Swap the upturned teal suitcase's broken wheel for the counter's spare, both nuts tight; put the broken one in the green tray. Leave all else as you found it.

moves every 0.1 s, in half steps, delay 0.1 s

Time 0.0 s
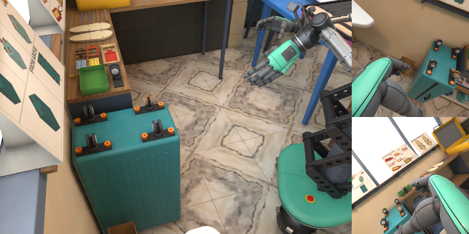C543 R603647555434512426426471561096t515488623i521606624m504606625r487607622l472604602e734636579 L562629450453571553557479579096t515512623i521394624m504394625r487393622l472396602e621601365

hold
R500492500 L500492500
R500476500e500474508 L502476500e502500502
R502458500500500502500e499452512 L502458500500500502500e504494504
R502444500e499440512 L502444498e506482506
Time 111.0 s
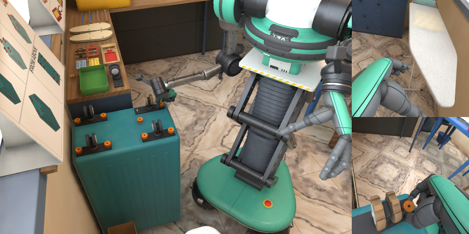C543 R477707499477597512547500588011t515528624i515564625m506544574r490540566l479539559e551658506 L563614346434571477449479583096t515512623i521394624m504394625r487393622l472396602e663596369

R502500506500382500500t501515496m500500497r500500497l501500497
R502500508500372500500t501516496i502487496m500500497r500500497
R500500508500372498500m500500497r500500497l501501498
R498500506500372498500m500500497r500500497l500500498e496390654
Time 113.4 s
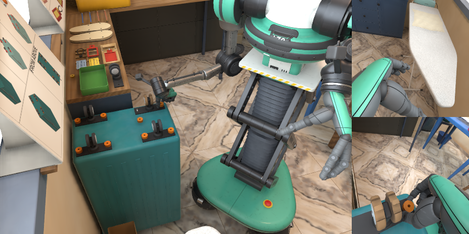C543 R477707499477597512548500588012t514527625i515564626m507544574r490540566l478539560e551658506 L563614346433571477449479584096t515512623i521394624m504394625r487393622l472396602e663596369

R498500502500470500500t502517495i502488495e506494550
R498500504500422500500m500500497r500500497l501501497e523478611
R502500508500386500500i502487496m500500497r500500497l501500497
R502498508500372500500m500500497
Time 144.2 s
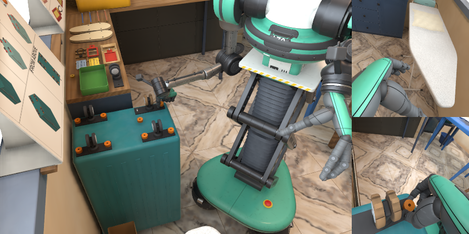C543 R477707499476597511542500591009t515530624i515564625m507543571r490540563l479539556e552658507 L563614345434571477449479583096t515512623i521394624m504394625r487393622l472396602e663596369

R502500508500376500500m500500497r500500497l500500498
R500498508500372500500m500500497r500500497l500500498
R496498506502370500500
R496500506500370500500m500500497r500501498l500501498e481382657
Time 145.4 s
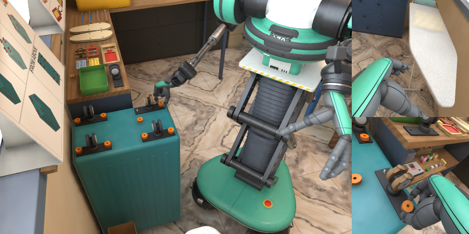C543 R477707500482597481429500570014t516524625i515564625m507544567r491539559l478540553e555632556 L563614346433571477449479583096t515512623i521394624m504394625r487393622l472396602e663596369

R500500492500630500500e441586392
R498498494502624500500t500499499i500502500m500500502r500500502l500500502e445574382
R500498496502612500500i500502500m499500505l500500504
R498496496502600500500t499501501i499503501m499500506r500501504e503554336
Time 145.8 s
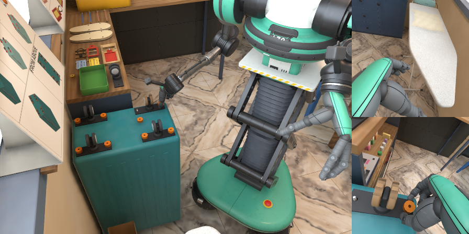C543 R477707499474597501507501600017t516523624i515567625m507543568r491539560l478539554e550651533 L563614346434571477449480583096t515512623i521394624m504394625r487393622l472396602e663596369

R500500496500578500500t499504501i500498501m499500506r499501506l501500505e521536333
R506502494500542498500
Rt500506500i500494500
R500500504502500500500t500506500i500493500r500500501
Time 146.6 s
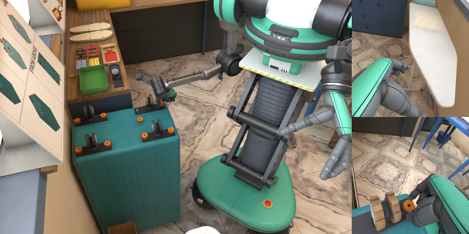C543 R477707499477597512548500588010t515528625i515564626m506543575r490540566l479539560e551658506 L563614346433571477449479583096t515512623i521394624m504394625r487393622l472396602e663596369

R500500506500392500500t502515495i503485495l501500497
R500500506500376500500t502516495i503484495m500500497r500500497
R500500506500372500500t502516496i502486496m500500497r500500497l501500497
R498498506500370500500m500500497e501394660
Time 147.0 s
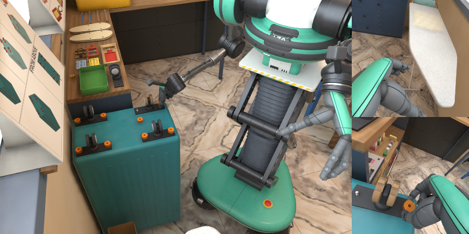C543 R477707499475597495478500597009t516528624i516562625m506544571r490540562l479539557e555651530 L563614346433571477449479584096t515512623i521394624m504394625r487393622l472396602e663596369

R496498504500370500500m500500497r500500497l500500498
R496500504500370498500t499517495m500500497r500501497l500500498e444360634
R498498502498394498500t499509498i501493498m500500499r500500499l500500499
R500498502498442500500t499501500i500499500m500500501r500500501l500500501
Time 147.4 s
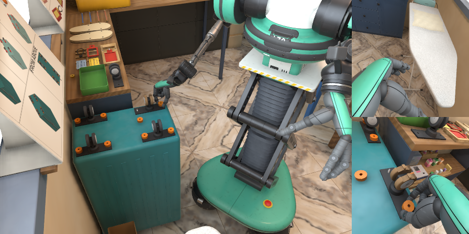C543 R477707499489597478410500544010t517528625i515561625m506544567r490540559l479540554e551628560 L563614346433571477449479584096t515512623i521394624m504394625r487393622l472396602e663596369

R500500502498504500500t500499500i500501500m500500502e504500500
R502500502500566502500t499498500i500501500e544572450
R504500498500608502500t499498500i500502500r500500501
R506500494500626500500t500499500i500503500e535628376
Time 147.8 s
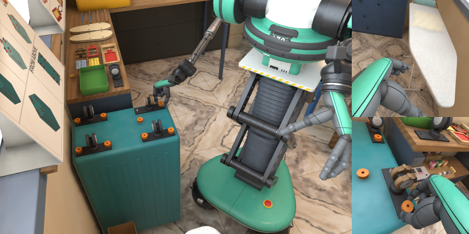C543 R477707500485597479418500557014t516524625i515563626m506544569r490540560l478540555e550626562 L563614346434571477449479584096t515512623i521394624m504394625r487393622l472396602e663596369

R504500492500628500500t500497499i499506499m500500502r500500502l501500501e487610376
R500500492500628500500t499498499l500500502e459590378
R498500494500624500500t499500500i500504500m500500502r500500502l500499502e462578367
R498498494500612500500m500500502r500500502l500500502e476562357
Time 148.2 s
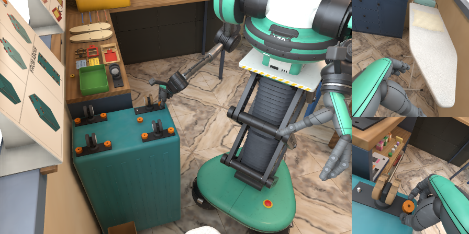C543 R477707499474596497491501600019t516522624i515568625m506544571r490540562l479539557e552648538 L563614346434571477449479583096t515512623i521394624m504394625r487393622l472396602e663596369

R498498494500600500500t499503500i500500501m500500503r500500504l500500503e503550326
R502500496502568498500t500507500i500495500e512528355
R506502496
Rt500506500i500494500
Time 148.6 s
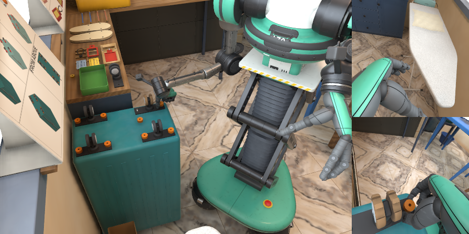C543 R477707499477597512548500588014t515527625i515567626m506544574r490540566l478539560e551658508 L563614345434571477449479583096t515512623i521394624m504394625r487393622l472396602e663596369

R500500502500502500500t499503500i500495500
Rt500503499i500498499
Rt501509498i501494498m500500499r500501498l501500498
Rt502515495i502489496m500500497r500500497
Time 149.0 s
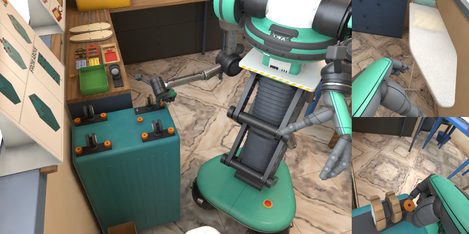C543 R477707499478597512549500587011t515528625i515564626m506544574r490540566l478539560e551658506 L563614346434571477449479584096t515512623i521394624m504394625r487393622l472396602e663596369

R498498502500480500500t502516495i502487496l501500497e503496534
R498498506500436500500t501516495i502486496m500500497r500500497e518484595
R500498508500396500500m500500497r500500497l501500497
R500498508500376500500t502515496m500500497r500500497
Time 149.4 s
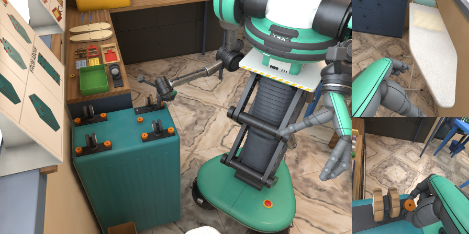C543 R477707499475597506523500597009t515529624i515563625m506544571r490540563l479539557e552657513 L563614345434571477449479583096t515512623i521394624m504394625r487393622l472396602e663596369

R500498506500370500500m500500497r500500497l500500498
R498500506500370500500i502488496m500500497r500500497l500500498e509400662
R496500506500370500500
R496498504500372500500m500500497r500501497l500501498e450362642
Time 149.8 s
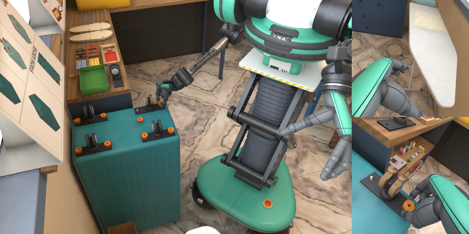C543 R477707499480597485440499580010t516528625i516562625m507544567r491540559l479539554e558643544 L563614345433571477449479584096t515512623i521394624m504394625r487393622l472396602e663596369

R498498502498390500500
R500498502498434500500i501490497m500500497l500501498
Rt499516495m500501498r499501499
hold
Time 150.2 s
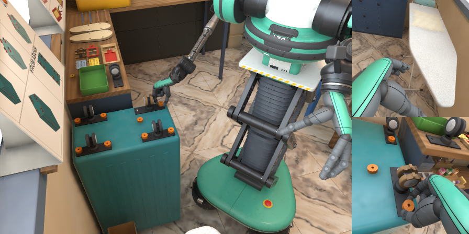C543 R477707499492597476405500530009t517529625i516562625m507544564r491541557l479541552e548621565 L563614346434571477449479584096t515512623i521394624m504394625r487393622l472396602e663596369

hold
Rt500516495i502487496r500502499l500501499
R498498502
R498496502
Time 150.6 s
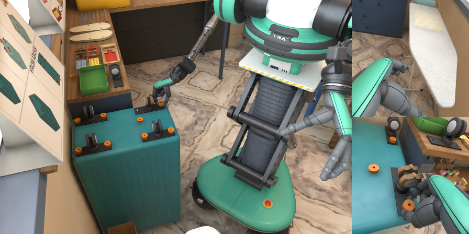C543 R477707499492597475404500530009t516529624i516563625m507545563r490542556l478541551e548620565 L563614345433571477449479583096t515512623i521394624m504394625r487393622l472396602e663596369

R498492500
R500488500
R500486500
R500488502
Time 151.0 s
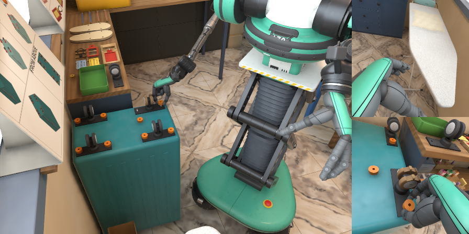C543 R477705499492597476405500530009t516530624i516563625m507545563r490543556l478542550e548620565 L563614346433571477449479584096t515512623i521394624m504394625r487393622l472396602e663596369

R498492500
R500496500
hold
hold
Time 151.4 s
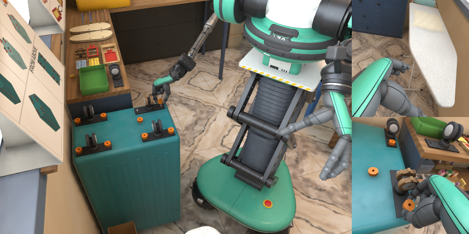C543 R477704499492597475405500530009t516530624i516563625m507545563r490543556l478542550e549619566 L563614346434571477449479584096t515512623i521394624m504394625r487393622l472396602e663596369

hold
R502498496500508500500
R504496490500518500500e507524486
R505496480500538500500e521554465
R507498474500558500500e530582441
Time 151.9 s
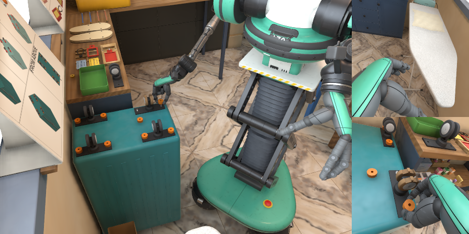C543 R477703498490597476407500538009t516530624i516563625m507545563r490543556l478542550e550621564 L563614346434571477449479583096t515512623i521394624m504394625r487393622l472396602e663596369

R511500466500570500500e535600416
R512500463500574500500e522598403
R512500461500574500500e496584406
R510500462500572500500e470570413
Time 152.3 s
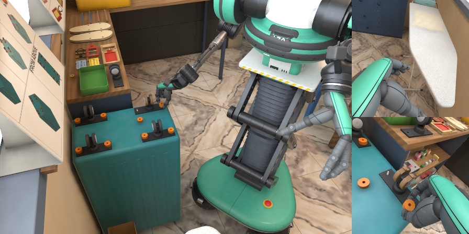C543 R479703492480596483435500576009t516530624i516563625m507545563r490543556l478542550e556639550 L563614346434571477449479583096t515512623i521394624m504394625r487393622l472396602e663596369

R508504464500562500500e461556424
R507510468500550500500e463542435
R507516472502530498500e474526453
R505520476e477512475
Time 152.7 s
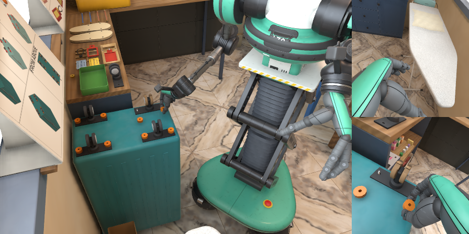C543 R480705485475596492470500595009t516530624i516563625m507545563r490543556l478542550e550650535 L563614346434571477449479583096t515512623i521394624m504394625r487393622l472396602e663596369

R505518482500502500500e484506489
R503514488e492504494
hold
hold
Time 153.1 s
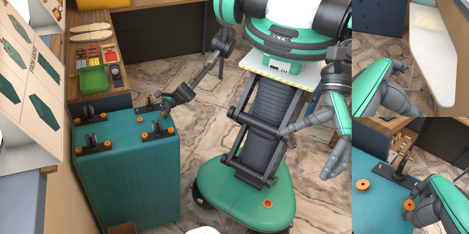C543 R481708482475597493473500596009t516530624i516563625m507545563r490543556l478542550e546652531 L563614346434571477449479583096t515512623i521394624m504394625r487393622l472396602e663596369

hold
R500500500
R500502500
R500506500
R500508500
R500500500t500514496
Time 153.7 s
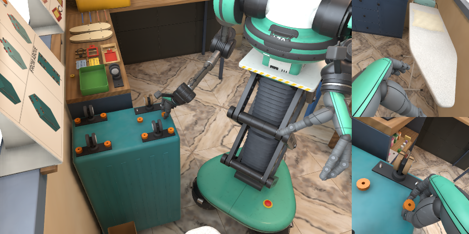C543 R481709481475597493472500596009t516530624i515563625m507545563r490543556l478542550e547652531 L563614346434571477449479583096t515512623i521394624m504394625r487393622l472396602e663596369

hold
hold
hold
hold
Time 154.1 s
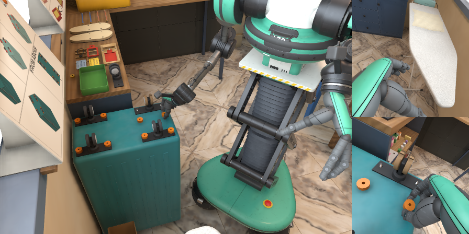C543 R481709481475597493472500596009t515530624i515564625m507545563r490543556l478542550e547652531 L563614346434571477449479583096t515512623i521394624m504394625r487393622l472396602e663596369

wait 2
Rt501506498i501493498
Rt500499500i500501500
hold
Rt500498500i500502500
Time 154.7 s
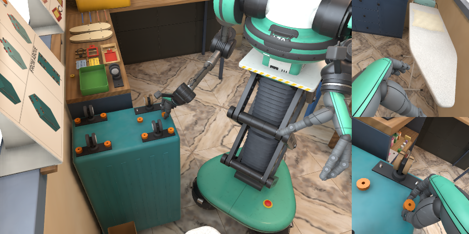C543 R481709481475597493472500596011t515529624i515565626m507545563r490543556l478542550e547652531 L563614346434571477449479583096t515512623i521394624m504394625r487393622l472396602e663596369

Rt500498500i500501500
Rt500496500i500503500
Rt500493500i500505500m500499505r500499502l500499501
Rt500492501m500498507r500498506l500498505
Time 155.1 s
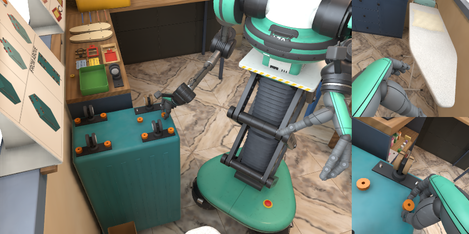C543 R481709481475597493472500596014t515527624i515568626m507545563r490543556l478542550e547652531 L563614346433571477449479583096t515512623i521394624m504394625r487393622l472396602e663596369

Rm500498507r500499505l500498504
Rt500495501m500500506r500499503l501499506
Rt499496500m500500504r500498504
Rt499497500m500501503l501500504
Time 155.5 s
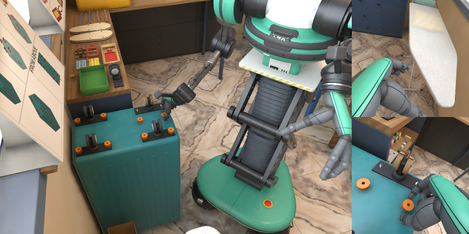C543 R481709481475597493472500596021t516521625i515572626m507543572r490541561l478539556e547652531 L563614346433571477449479584096t515512623i521394624m504394625r487393622l472396602e663596369

Rt499498500l500500502
Rt499499500r500500502
Rt499500500l500500501
R500498500r500501501
R500490500t499501500r500501501
R500478502
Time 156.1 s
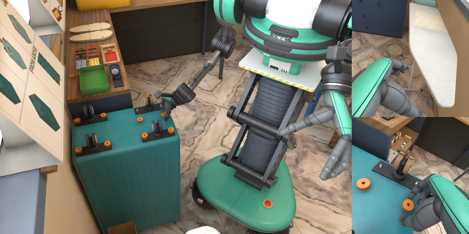C543 R482708481475597493472500596023t515520624i515572626m507544574r490540565l479539560e547652531 L563614346434571477449479583096t515512623i521394624m504394625r487393622l472396602e663596369

R498462506498500504500t500502500
R497452512497500512500
R495452526493500524500
R492460540492500536500
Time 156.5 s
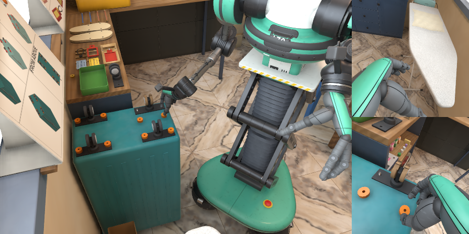C543 R481700483470595491472500596021t515522624i515572626m507544574r490540566l479539560e548651533 L563614346434571477449479583096t515512623i521394624m504394625r487393622l472396602e663596369

R488468551488500545500e531454569
R488472553486500549500e529446569
R488474553486500549500
R490476548488500545500e542454542
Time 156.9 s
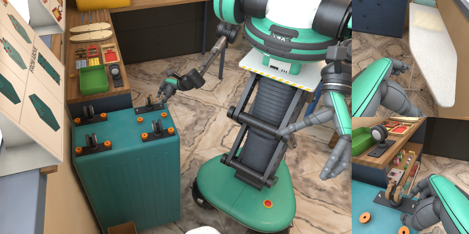C543 R477693493443580484473500596021t515522624i515572626m507544574r490540566l479539560e554643546 L563614346433571477449479584096t515512623i521394624m504394625r487393622l472396602e663596369

R492482536489500534500e543470520
R495488524493500522500e536484506
R497494512497500512500
hold
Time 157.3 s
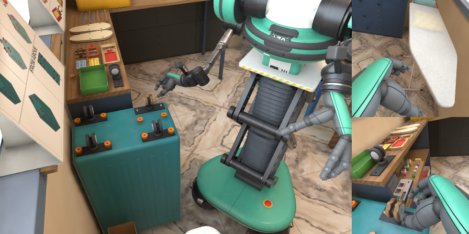C543 R475690500427565479473500596021t515522624i515572626m507544574r490540566l479539560e561636551 L563614346434571477449479583096t515512623i521394624m504394625r487393622l472396602e663596369

hold
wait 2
Rt500499500i500502500m499500502
Rt500491502i501511502m499501514
Rt500479501i504522501m498512534
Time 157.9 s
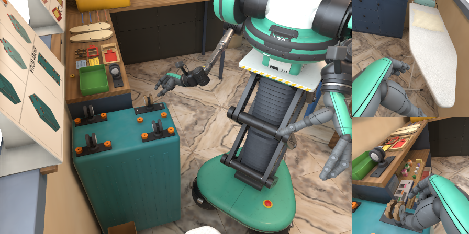C543 R475689500426564479473500596022t515521625i515573626m506544575r490540566l479539560e562635551 L563614346433571477449479584096t515512623i521394624m504394625r487393622l472396602e663596369

Rt500471499i506525500m499543547
Rt501475497i506523497m500555537
Ri505513497m502548517
Rm502527502
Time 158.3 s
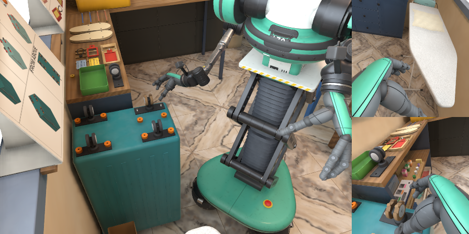C543 R475690500426564479473500596089t515491624i522602625m505589626r490540566l479539560e562635551 L563614346434571477449479583096t515512623i521394624m504394625r487393622l472396602e663596369

hold
hold
Rt500503501i500501500
R494504498t500510501i500495500m500494500
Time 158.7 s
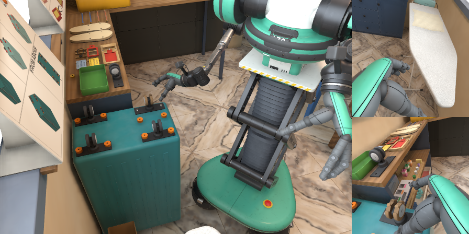C543 R475690500426564479473500596096t515488623i523603625m506606626r490540566l479539560e562635551 L563614346434571477449479583096t515512623i521394624m504394625r487393622l472396602e663596369

R486508497t500511501i500490500m500489500
R476514493t499512500i500489500m500489500
R470518491t499511500i500489500m500489500
R466520491t500505500i500496500m500489500
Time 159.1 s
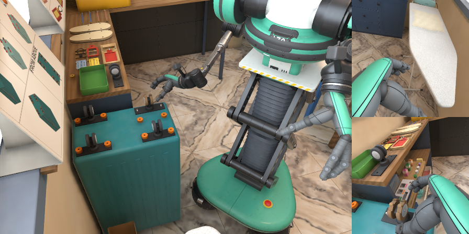C543 R472692499426564479473500596077t515501624i523592625m506595626r490540566l479539560e560637550 L563614346433571477449479584096t515512623i521394624m504394625r487393622l472396602e663596369

R466522491t500505500i500496500m500495500
R470520493i500497500m500495500
R476516493t500508500m500499499r500500499l500500499
R486512497t500501500i500499500m500498500r499500500l501500500
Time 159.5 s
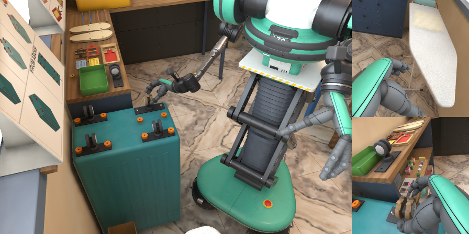C543 R465696497426564479473500596064t515508624i523586626m506587626r490540566l479539560e556641546 L563614346434571477449479583096t515512623i521394624m504394625r487393622l472396602e663596369

R492508498t500508500i500496500m500496500r500500499l500500499
Rt500498500i501500500m500499500r500500501l500500501
hold
R500500500i500502500
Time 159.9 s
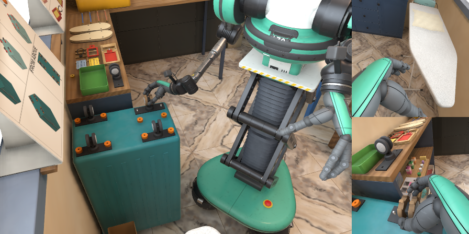C543 R463697496426564479473500596057t515512625i524584626m506584625r490540566l478539560e555643545 L563614346434571477449479583096t515512623i521394624m504394625r487393622l472396602e663596369

Rt500504500i500496500m500495500
Rt500504500m500495500
Rt500505500m500495500l500500499
Rt500504500i500495500m500495500
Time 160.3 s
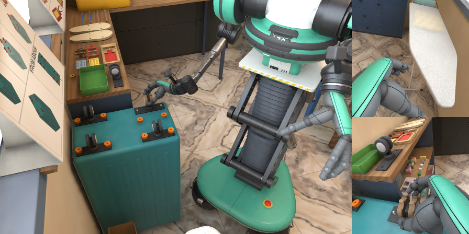C543 R463698496426564479473500596053t515513625i524581626m506581625r490540566l478539560e555643545 L563614346434571477449479583096t515512623i521394624m504394625r487393622l472396602e663596369

Rt500504500i500495500m500495500
Rt500504500i500495500m500495500
Rt500504500i500494500m500495500
Rt500504500i500494500m500495500
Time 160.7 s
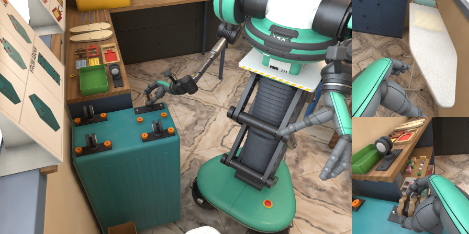C543 R463697496426564479473500596044t515517625i524576626m506575625r490540566l478539559e555643545 L563614346434571477449479583096t515512623i521394624m504394625r487393622l472396602e663596369

Rt500499500i500499500m500495500
Rm500495500
Rm500498500
Rt501513498i499492499m500497499r500500499
Rt502521496i499488498m500492497r500500497l501500497
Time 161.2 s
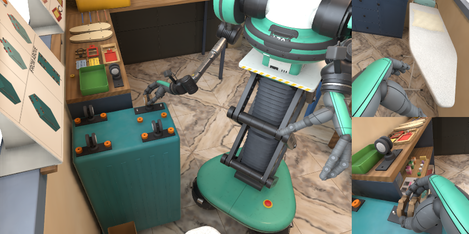C543 R463697496426564479473500596041t515516625i524575626m506570626r490540566l478539559e555643545 L563614346434571477449479584096t515512623i521394624m504394625r487393622l472396602e663596369

Rt501519496
R500498500t502519496i498488497m499491496r500500497
R500494500t502519496i498487497m499490496r500500497l501501498
R500488500t503519496r500500497l501501498e510500496
